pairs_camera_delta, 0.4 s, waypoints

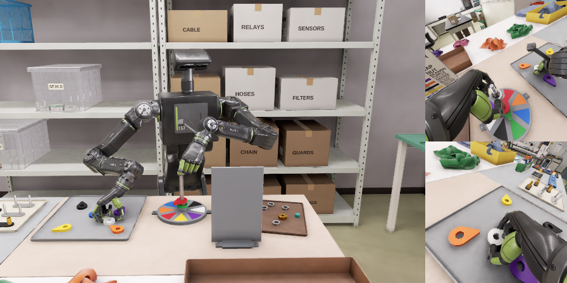R -393 311 1303, 10 99 -10, -96 6 -28, 23, tips 17 20 106, 17 72 107, 6 43 71, -10 40 63, -21 39 57. L -122 129 1339, -36 88 30, 18 -25 95, 13, tips 17 -28 106, 18 -65 108, 6 -45 63, -10 -43 56, -22 -42 51. Base. Camera 642, 0 -96 -26

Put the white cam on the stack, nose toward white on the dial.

R: position x=+1 y=+3 z=+2 rotation rx=-0.1 ry=+0.1 rz=-0.3 grip=-15 thumb thumb_x=+0 thumb_y=+9 thumb_z=-2 index index_x=+1 index_y=-8 index_z=-2 middle middle_x=+0 middle_y=+0 middle_z=-5 ring ring_x=+0 ring_y=+0 ring_z=-4 little little_x=+0 little_y=+0 little_z=-3 | L: position x=+0 y=+48 z=+13 rotation rx=+0.4 ry=+0.6 rz=+0.4 grip=-13 thumb thumb_x=+1 thumb_y=-7 thumb_z=-4 index index_x=+1 index_y=+9 index_z=-4 middle middle_x=+0 middle_y=+1 middle_z=+1 ring ring_x=+0 ring_y=+0 ring_z=+0 little little_x=+1 little_y=+0 little_z=+0 | base forward=+0 left=+0 turn_left=+0.0
